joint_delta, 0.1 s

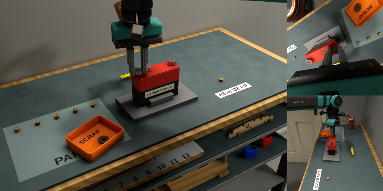R joints -39 13 81 0 86 50, 633 462 129, 0 1 -100, 20 98 1, 20. Camera 6 755 520, 74 -36 -56, -45 -89 -2

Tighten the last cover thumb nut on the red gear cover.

R500501499500504890496
